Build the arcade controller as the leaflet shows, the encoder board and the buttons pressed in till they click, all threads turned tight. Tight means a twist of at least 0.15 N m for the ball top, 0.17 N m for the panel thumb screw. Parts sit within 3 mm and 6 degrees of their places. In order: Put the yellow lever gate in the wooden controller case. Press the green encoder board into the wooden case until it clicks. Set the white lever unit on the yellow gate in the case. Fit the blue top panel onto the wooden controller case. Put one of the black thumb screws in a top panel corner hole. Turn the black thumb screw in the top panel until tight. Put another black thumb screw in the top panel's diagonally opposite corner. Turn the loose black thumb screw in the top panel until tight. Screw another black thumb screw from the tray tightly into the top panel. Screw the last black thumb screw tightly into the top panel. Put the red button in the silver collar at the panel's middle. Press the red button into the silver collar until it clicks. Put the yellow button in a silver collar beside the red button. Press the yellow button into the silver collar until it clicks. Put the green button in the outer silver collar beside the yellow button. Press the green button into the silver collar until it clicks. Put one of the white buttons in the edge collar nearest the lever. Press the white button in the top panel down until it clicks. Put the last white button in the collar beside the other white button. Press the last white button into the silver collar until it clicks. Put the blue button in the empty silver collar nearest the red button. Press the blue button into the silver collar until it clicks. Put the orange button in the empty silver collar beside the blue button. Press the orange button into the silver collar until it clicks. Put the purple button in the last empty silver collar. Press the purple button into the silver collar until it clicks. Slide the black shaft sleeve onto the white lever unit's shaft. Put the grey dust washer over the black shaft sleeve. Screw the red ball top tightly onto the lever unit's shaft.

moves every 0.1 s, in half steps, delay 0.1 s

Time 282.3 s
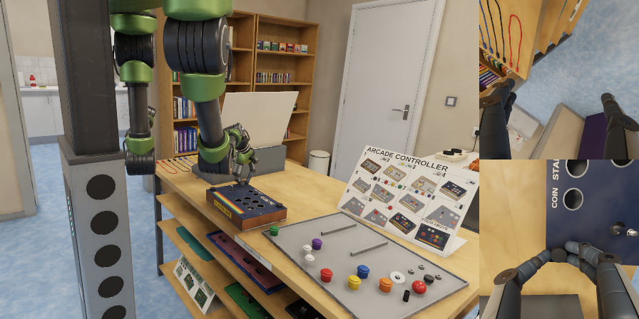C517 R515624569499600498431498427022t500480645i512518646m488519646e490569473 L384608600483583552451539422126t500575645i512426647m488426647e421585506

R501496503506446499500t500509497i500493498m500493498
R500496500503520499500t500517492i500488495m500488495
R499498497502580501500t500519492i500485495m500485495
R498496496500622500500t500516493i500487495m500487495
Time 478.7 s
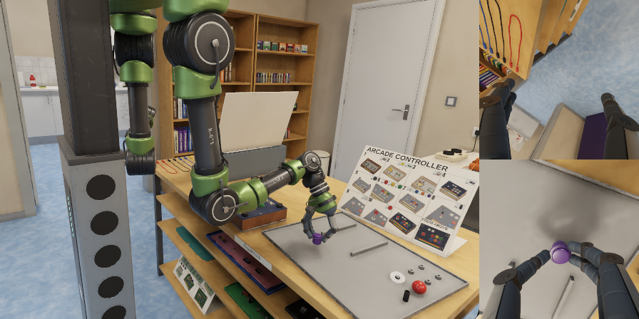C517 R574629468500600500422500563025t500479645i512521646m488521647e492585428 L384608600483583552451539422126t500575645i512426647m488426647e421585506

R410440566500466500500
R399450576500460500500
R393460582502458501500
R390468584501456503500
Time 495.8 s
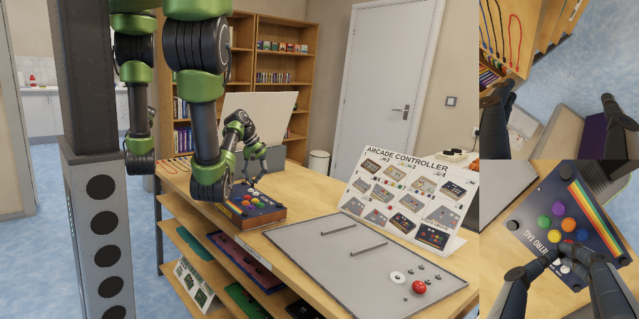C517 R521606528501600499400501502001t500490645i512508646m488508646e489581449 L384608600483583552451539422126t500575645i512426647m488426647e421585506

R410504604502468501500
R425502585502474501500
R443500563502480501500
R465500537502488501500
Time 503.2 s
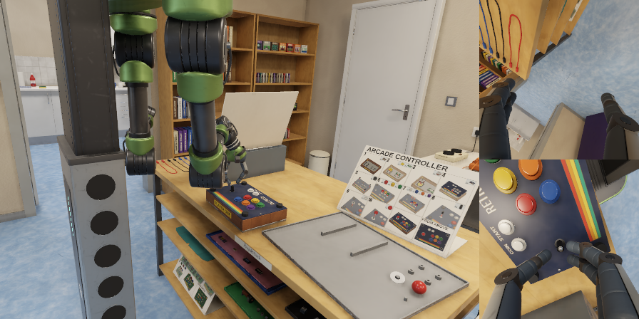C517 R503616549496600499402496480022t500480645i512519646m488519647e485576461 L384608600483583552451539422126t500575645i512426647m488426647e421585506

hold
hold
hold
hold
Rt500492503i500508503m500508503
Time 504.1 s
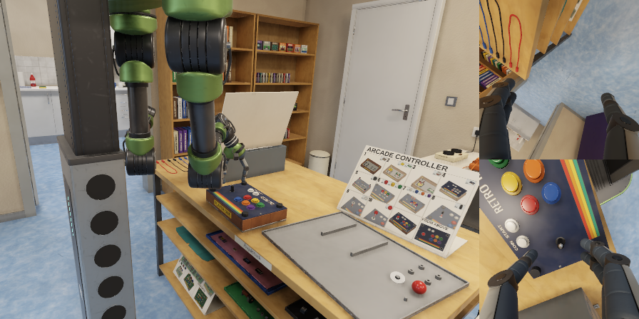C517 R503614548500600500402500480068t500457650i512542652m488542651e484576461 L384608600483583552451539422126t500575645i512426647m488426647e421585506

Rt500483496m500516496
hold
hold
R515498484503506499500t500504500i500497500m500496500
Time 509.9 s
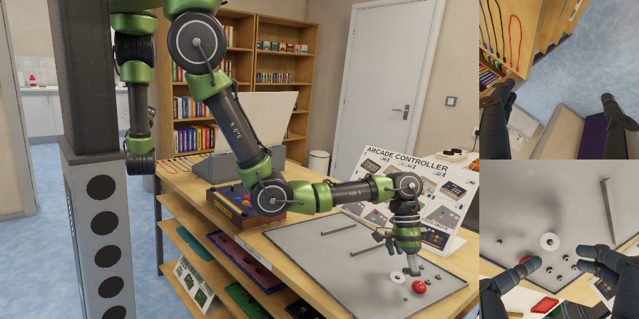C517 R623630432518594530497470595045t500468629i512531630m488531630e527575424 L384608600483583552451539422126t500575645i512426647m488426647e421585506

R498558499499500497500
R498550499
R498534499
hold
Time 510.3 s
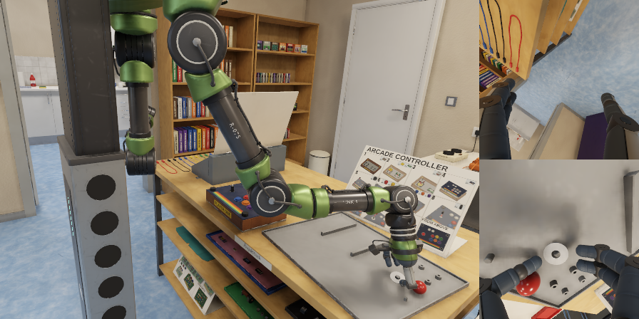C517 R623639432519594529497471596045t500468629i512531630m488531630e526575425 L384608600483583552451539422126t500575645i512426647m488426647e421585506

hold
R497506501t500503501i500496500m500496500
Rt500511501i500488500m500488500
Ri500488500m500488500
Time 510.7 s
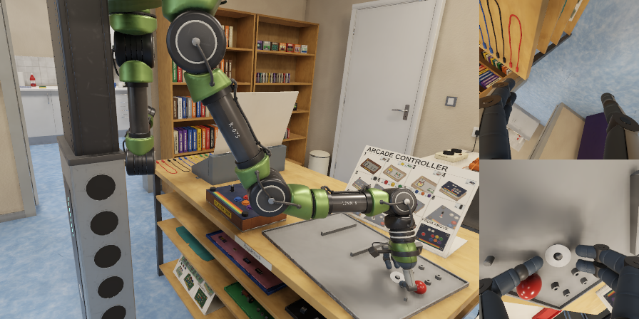C517 R623640432520594529497471596041t500471628i512529630m488529630e526575425 L384608600483583552451539422126t500575645i512426647m488426647e421585506

Rt500511501i500489500m500489500
Rt500501500i500498499m500498499
Rt500502499i500497498m500498499
Rt500504497i500496497m500497498
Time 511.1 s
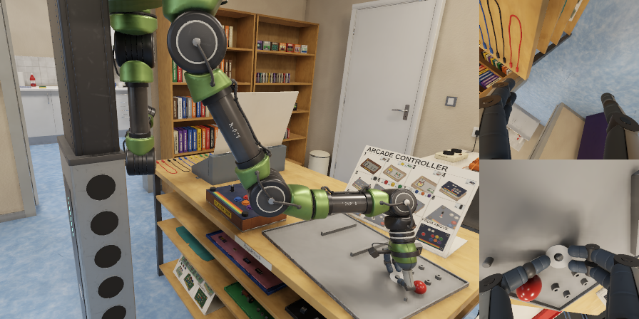C517 R623640432520594529497471596023t500479629i512520631m488519631e526575425 L384608600483583552451539422126t500575645i512426647m488426647e421585506

Rt500504498i500497499m500498499
Rt500505498i500496499m500497499
Ri500495498
hold
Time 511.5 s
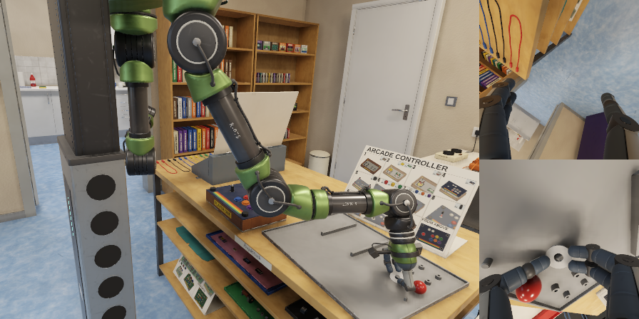C517 R623640432520594529497471596023t500479628i512520630m488519630e526575425 L384608600483583552451539422126t500575645i512426647m488426647e421585506

hold
R497492501t500506498i500494498m500496499
R497482501m500496498
R498470499t500507497
R498458499
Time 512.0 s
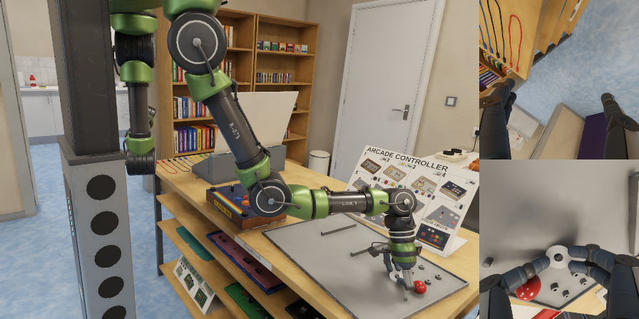C517 R623639432520594529497471596023t500479629i512520631m488519630e526575425 L384608600483583552451539422126t500575645i512426647m488426647e421585506

R492436505498498499500
R482416517498494499500
R457418546494484498500
R428436572490474496500
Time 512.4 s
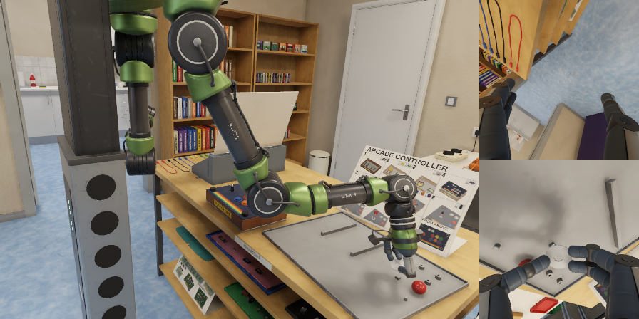C517 R622629433520594529495471596023t500479629i512520631m488519630e524576425 L384608600483583552451539422126t500575645i512426647m488426647e421585506

R408456593486468496500
R398466601486464496500
R397470603486464496500
R397472603488462497500
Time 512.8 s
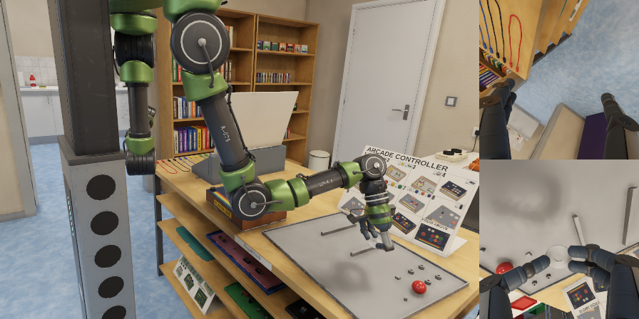C517 R608621448517595525478479595023t500479629i512520631m488519630e514580428 L384608600483583552451539422126t500575645i512426647m488426647e421585506

R397476603488462497500
R397478603488462497500
R395480601488462497500
R397482603489462498500
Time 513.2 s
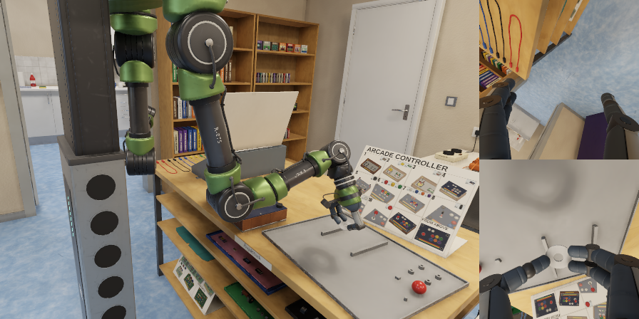C517 R591617464515597521458487590023t500479629i512520631m488519630e503583430 L384608600483583552451539422126t500575645i512426647m488426647e421585506

R397484603489462498500
R397486603491462499500
R397486603491462499500
R395488601490462501500
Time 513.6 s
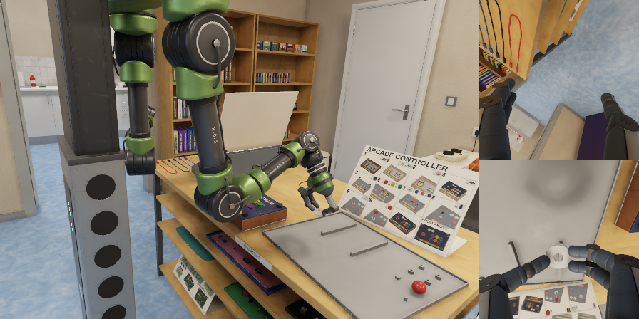C517 R574615481512598517440493580023t500479629i512520631m488519630e496584431 L384608600483583552451539422126t500575645i512426647m488426647e421585506

R395488601490462501500
R397488603490462501500
R397488603490462501500
R397488603490462501500
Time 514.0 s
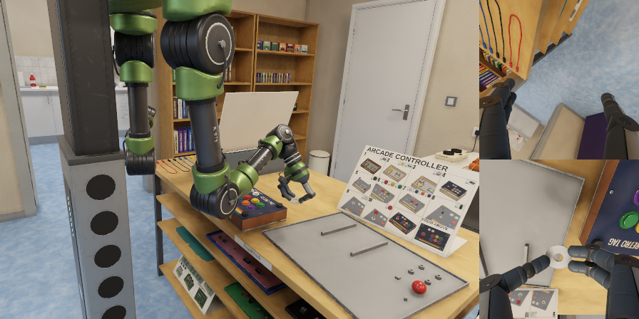C517 R558613498509599513425498566023t500479629i512520631m488519630e493584434 L384608600483583552451539422126t500575645i512426647m488426647e421585506

R397488603492462502500
R397490603492462502500
R397492603492462502500
R397498603491462504500m500497499
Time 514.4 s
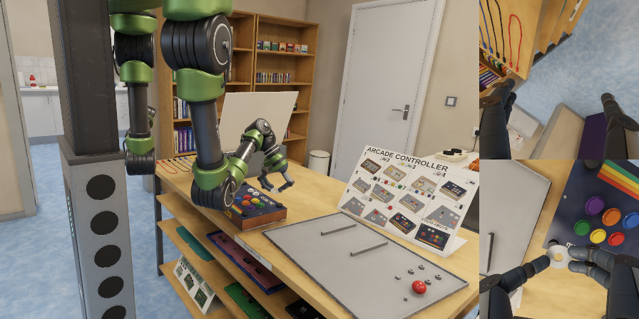C517 R541611515507599509412502548023t500479629i512520631m488519630e492583440 L384608600483583552451539422126t500575645i512426647m488426647e421585506

R397502603492462505500
R397508603492462505500
R395512601493460503500
R396516600493460503500
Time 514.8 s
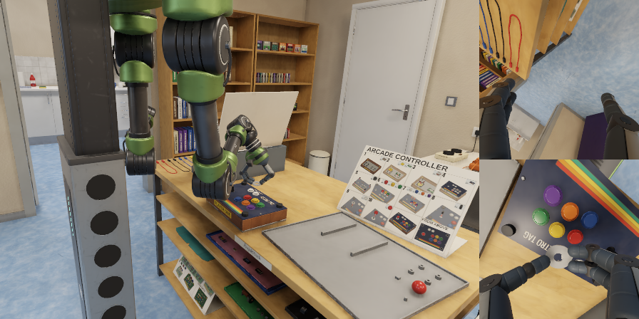C517 R524612532504600505404502528023t500479629i512520631m488519630e490580451 L384608600483583552451539422126t500575645i512426647m488426647e421585506

R399516599493462503500
R405516593494464506500
R420514577497470505500
R440512557497478505500
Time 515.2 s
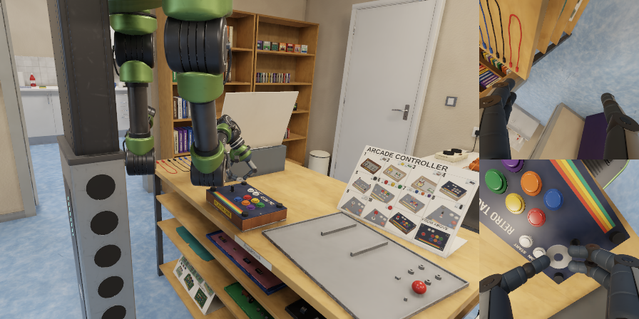C517 R508615548501600501400501507023t500479629i512520631m488519630e486576462 L384608600483583552451539422126t500575645i512426647m488426647e421585506

R462506533499486502500
hold
hold
R499498497502500501500
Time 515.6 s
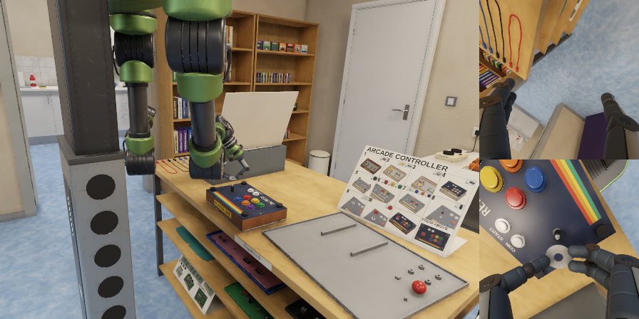C517 R502616554500600500400500499023t500479629i512520631m488519630e484573468 L384608600483583552451539422126t500575645i512426647m488426647e421585506

R501498498
hold
hold
hold
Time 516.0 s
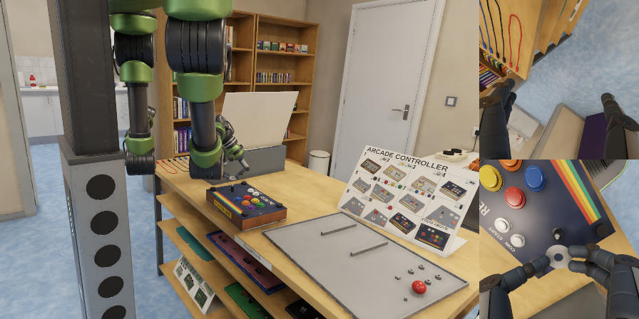C517 R502616554500600500400500499023t500479629i512520631m488519630e484573468 L384608600483583552451539422126t500575645i512426647m488426647e421585506

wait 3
Rt500508496m500497500
hold
R500500496t500506497i500495498m500498500
Rt500504498i500496498m500499500
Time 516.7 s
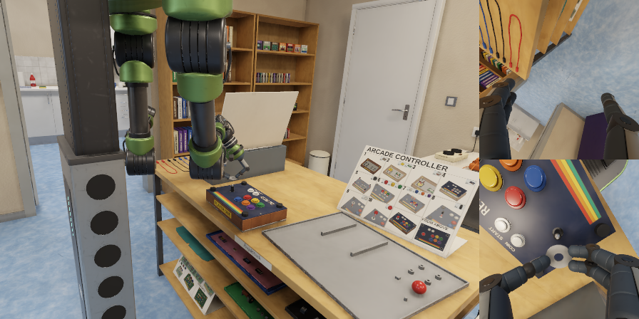C517 R502616554500600500400500500023t500480629i512520631m488519631e484573468 L384608600483583552451539422126t500575645i512426647m488426647e421585506

hold
hold
R502500489500500507500
R502502482499500516500
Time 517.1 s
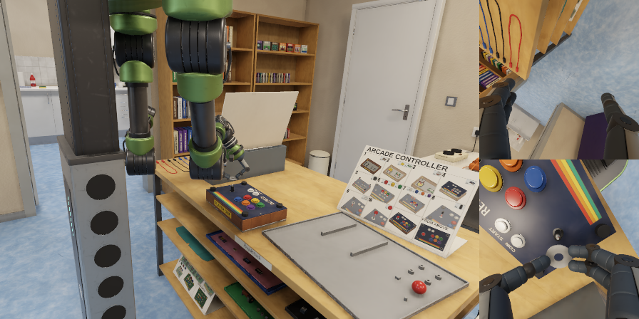C517 R502616554500600500400500500023t500480629i512520631m488519631e484573468 L384608600483583552451539422126t500575645i512426647m488426647e421585506

R504506472500500526500
R503508469500500531500
R503516469499500528500
R502520478500500522500
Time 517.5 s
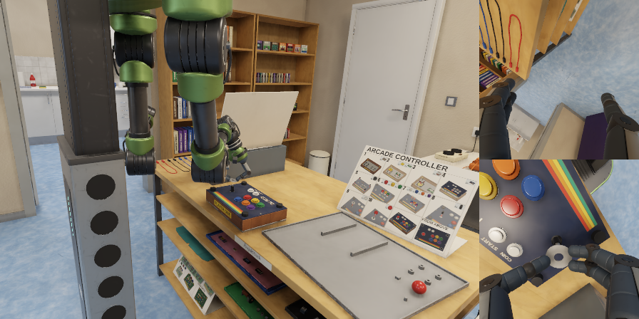C517 R502618550486599500401486500023t500480629i512520631m488519631e486574465 L384608600483583552451539422126t500575645i512426647m488426647e421585506

R501524487
R502524494
R500518496
R500512496
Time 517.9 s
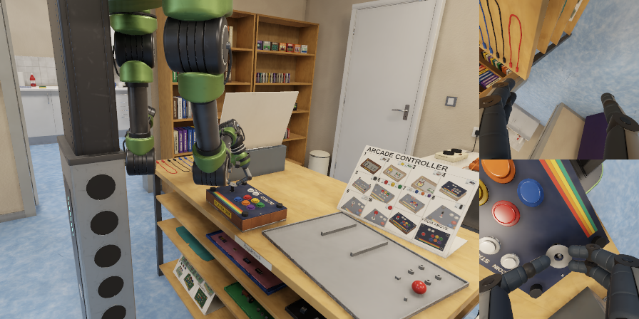C517 R503622548479598500402479500023t500480629i512520631m488519631e488575463 L384608600483583552451539422126t500575645i512426647m488426647e421585506

R498506496
R497502498
R494500498
R492500497
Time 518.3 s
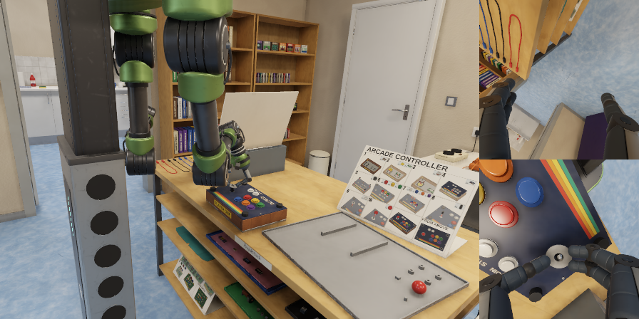C517 R502623548479598500402479500023t500480629i512520631m488519631e488575463 L384608600483583552451539422126t500575645i512426647m488426647e421585506

R492500497499500490500
R492502497500500481500
R495502497499500471500
R495504497500500467500
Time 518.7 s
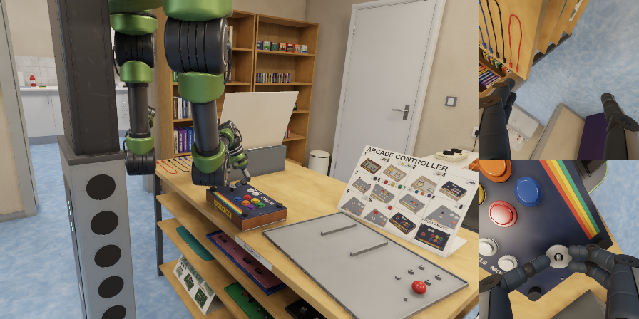C517 R502623548485599500401485500023t500479629i512520631m488519631e487575463 L384608600483583552451539422126t500575645i512426647m488426647e421585506

R498506496500498469500
R499506497500498474500
hold
hold
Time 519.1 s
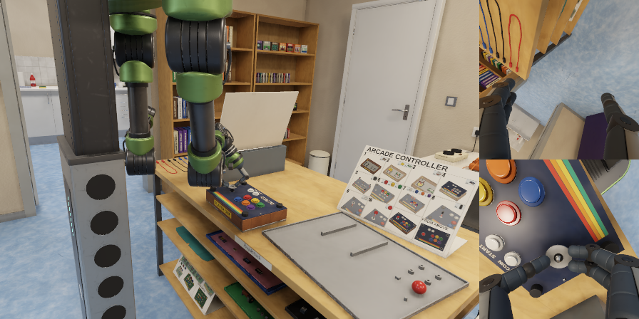C517 R502624548501600500400501499023t500479629i512520631m488519631e484576462 L384608600483583552451539422126t500575645i512426647m488426647e421585506

hold
hold
R500500496
R500508496
R500516496
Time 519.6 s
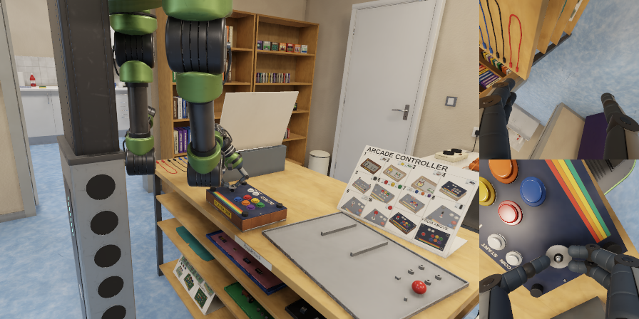C517 R502624548503600500400503499023t500479629i512520631m488519631e483576462 L384608600483583552451539422126t500575645i512426647m488426647e421585506

R500522496
R500522496t500503498i500497499
R500516496t500501500i500499500m500499500
Rt500499500i500501500m500501500
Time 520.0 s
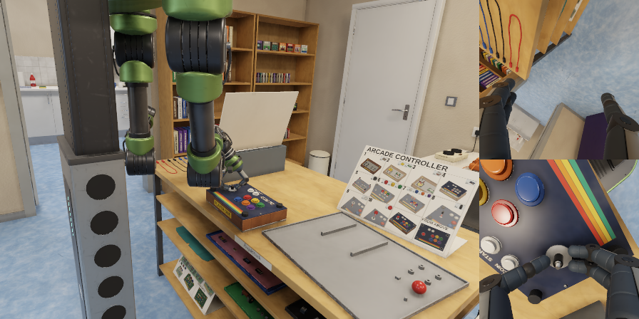C517 R502627548503600500400503499023t500479629i512520631m488519631e483576462 L384608600483583552451539422126t500575645i512426647m488426647e421585506

R499504497t500497500i500502500m500502500
Rt500496500i500504500m500504500
Rt500495500i500505500m500505500
Rt500493501i500508500m500509500
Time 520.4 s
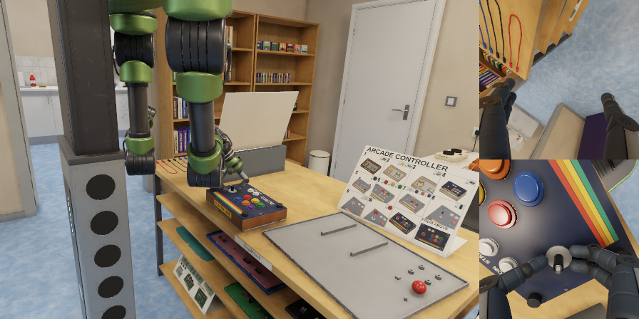C517 R502628548503600499400503499029t500476629i512523631m488522631e483576462 L384608600483583552451539422126t500575645i512426647m488426647e421585506

hold
Rt500496500
hold
hold
Rt500499500m500500499
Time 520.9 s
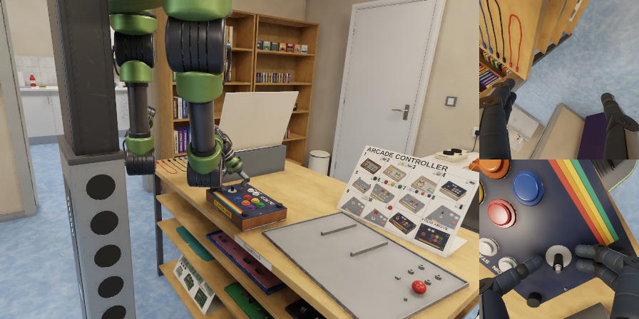C517 R502628548503600500400503499043t500469629i512530631m488530631e483576462 L384608600483583552451539422126t500575645i512426647m488426647e421585506

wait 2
R499482497
R499462497
R499440497
R499428497
R501436498501502503500
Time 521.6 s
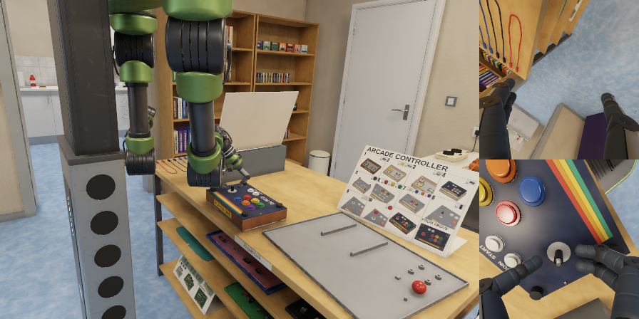C517 R502624548503600500400503499044t500469629i512530631m488530630e483576462 L384608600483583552451539422126t500575645i512426647m488426647e421585506

R501452498501500506500
R501474498500500507500
hold
hold
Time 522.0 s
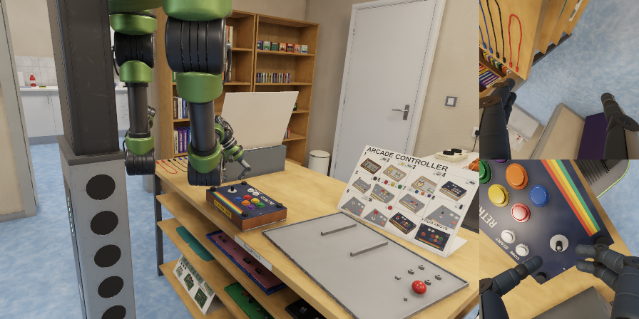C517 R502615548501600500400501499044t500469629i512530631m488530630e484575463 L384608600483583552451539422126t500575645i512426647m488426647e421585506

hold
R499498497m500500501
Rt500494506i500505505m500505506
Rt500480515i500519514m500519514
Rt500466516i500534515m500534515
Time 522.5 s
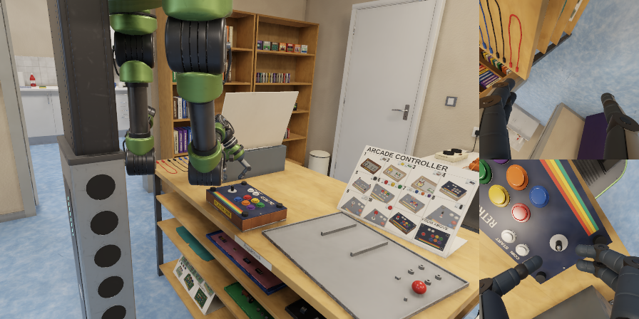C517 R502615548500600500400500499044t500469630i512530631m488530631e484575463 L384608600483583552451539422126t500575645i512426647m488426647e421585506

Rt500467510i500536509m500536509
hold
Rt500489499i500511499m500511499
Rt500495499i500503500m500503500
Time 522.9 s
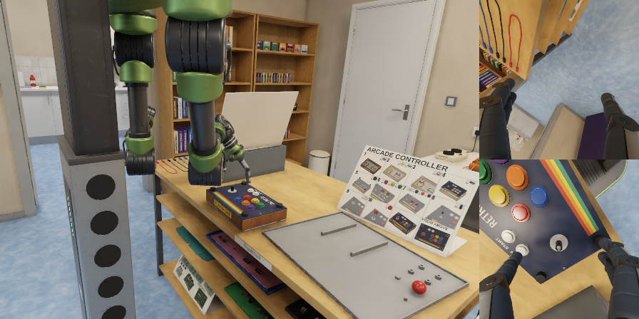C517 R502615548500600500400500499124t500430647i512571647m488571647e484575463 L384608600483583552451539422126t500575645i512426647m488426647e421585506

Rt500497499
R503498495t500504499i500495500m500495500
R517494480500502500500t500512500i500488500m500488500
R536488462500504500500t500512500i500489500m500489500
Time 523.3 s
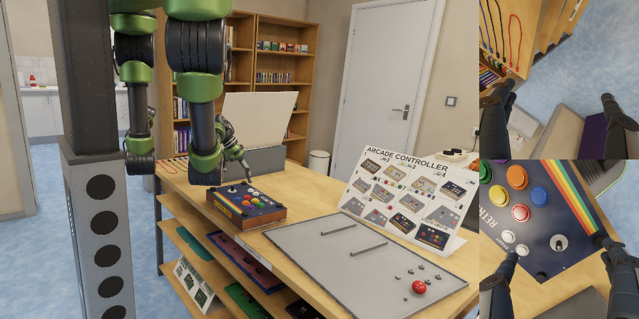C517 R502615548500600500400500499125t500429646i512570647m488571647e484575463 L384608600483583552451539422126t500575645i512426647m488426647e421585506

R561486434500506500500t500511500i500489500m500489500
R580488416500506500500t500511500i500489500m500489500
R593492403500508500500t500511500i500489500m500489500
R598492399501508498500t500511500i500489500m500489500
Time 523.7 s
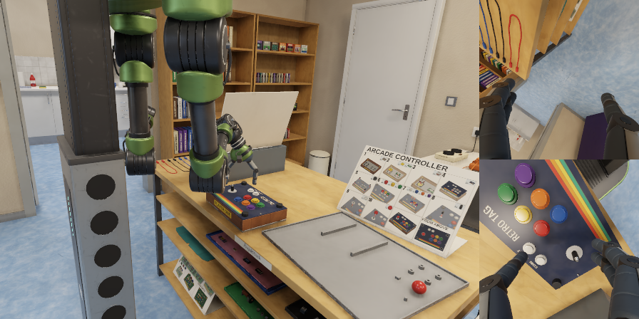C517 R512613538500600500400500502094t500444646i512555647m488556647e486578457 L384608600483583552451539422126t500575645i512426647m488426647e421585506

R601494398501508498500t500511500i500489500m500489500
R601494398501508498500t500511500i500489500m500489500
R601498398498508499500t500511500i500489500m500489500
R599500397498508499500t500511500i500488500m500489500
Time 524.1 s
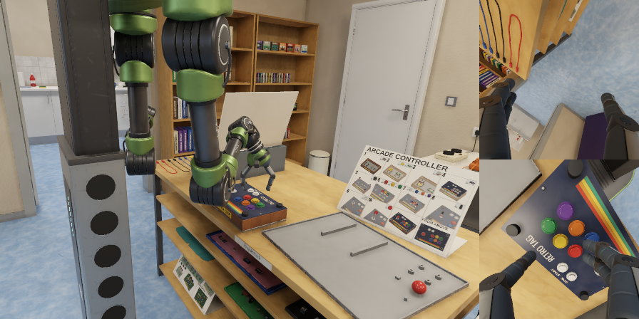C517 R528612522500600501400500507068t500457646i512542647m488542647e489582445 L384608600483583552451539422126t500575645i512426647m488426647e421585506

R599502397498508499500t500503499i500497499m500497499
R599502397498508499500t500512497i500491498m500491498
R599504397500508500500t500502500i500498500m500498500
R599506397501508498500t500511498i500491499m500492499
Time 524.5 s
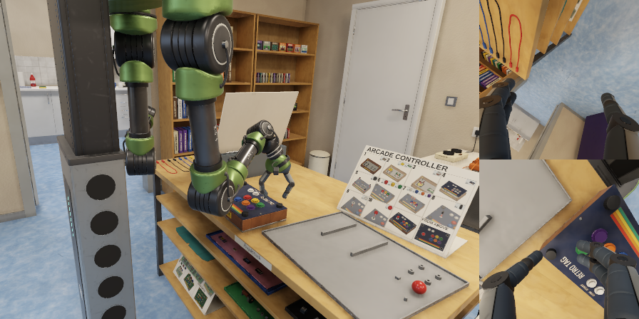C517 R545612506499600500401499511047t500468644i512533646m488533646e490584436 L384608600483583552451539422126t500575645i512426647m488426647e421585506

R599508397499508497500t500498501i500500501m500500501
R601508398499508497500t500497501
R601508398498508499500
R599508397498508499500
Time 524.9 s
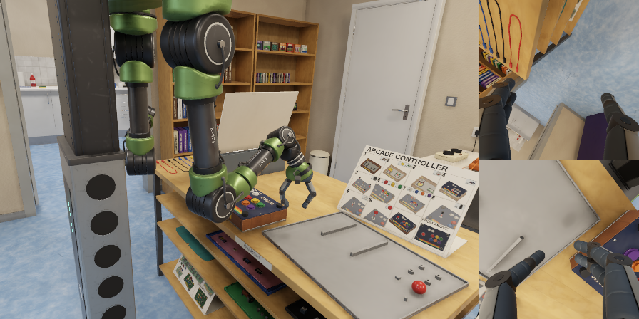C517 R561614490499600500401499515046t500468645i512531647m488532647e491585430 L384608600483583552451539422126t500575645i512426647m488426647e421585506

R599508397498508499500
R598508399499508497500
R599510400501508498500
R598510399501508498500
